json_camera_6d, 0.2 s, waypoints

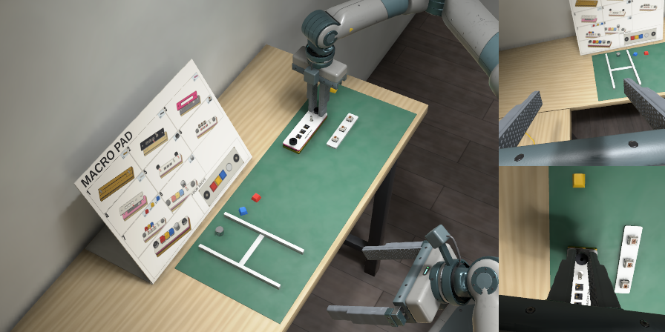R 174 -147 1928, 4 64 76, 80 44 -41, 19. L 176 195 1268, -70 11 71, 50 -63 59, 128. Base. Camera 1423, -4 -64 -76
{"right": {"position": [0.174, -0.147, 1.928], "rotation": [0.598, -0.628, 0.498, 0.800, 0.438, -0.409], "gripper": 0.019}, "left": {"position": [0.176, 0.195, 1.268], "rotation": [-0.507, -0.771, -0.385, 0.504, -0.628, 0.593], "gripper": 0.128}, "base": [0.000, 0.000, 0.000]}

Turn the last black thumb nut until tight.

{"right": {"position": [0.174, -0.148, 1.927], "rotation": [0.598, -0.627, 0.498, 0.800, 0.438, -0.409], "gripper": 0.034}, "left": {"position": [0.176, 0.195, 1.268], "rotation": [-0.506, -0.771, -0.386, 0.504, -0.628, 0.593], "gripper": 0.128}, "base": [0.000, 0.000, 0.000]}
